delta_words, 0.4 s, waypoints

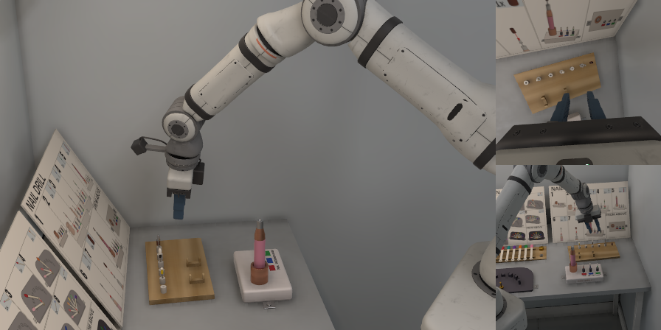R -142 575 1251, -10 95 29, 1 -29 96, 32. Camera 724, 0 36 93, 100 0 0

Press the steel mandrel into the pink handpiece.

R left 50 down 51 away 55 tipnear 14 cw 12 tipleft 21
